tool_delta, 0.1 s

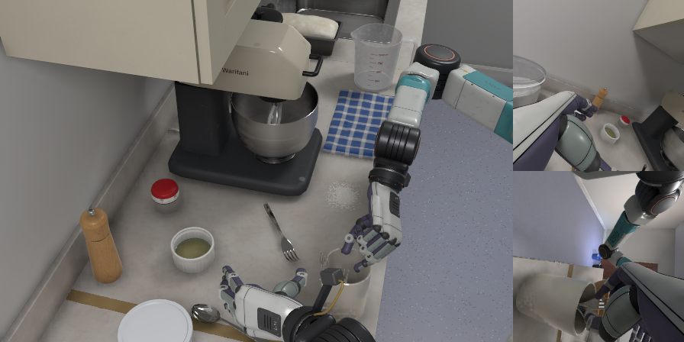R 163 858 709, -68 68 -27, 39 2 -92, 11, tips 15 26 122, 15 69 123, 6 36 86, -8 31 78, -18 32 70. L -1 754 590, 5 43 90, 100 -3 -4, 93, tips 15 10 122, 21 -103 119, 4 -105 123, -13 -106 119, -28 -102 98. Camera 1003, -1 67 74, 100 2 0

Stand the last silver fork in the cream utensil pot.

R486499469503501504499t500500500i500500500m500499500r500500500l501500500 L500500500
